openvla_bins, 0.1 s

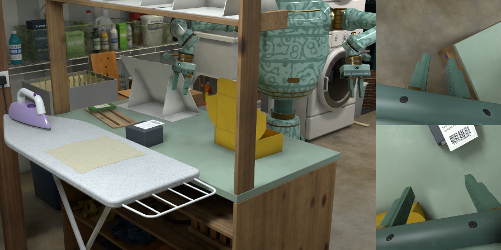R -35 -149 2284, -18 96 21, -52 -27 81, 78. L 687 -124 2216, 3 99 -15, -100 2 -6, 26. Base. Camera 1614, 0 -95 -31

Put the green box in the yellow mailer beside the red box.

128 128 128 128 128 128 182 128 128 128 128 128 128 60 122 124 128
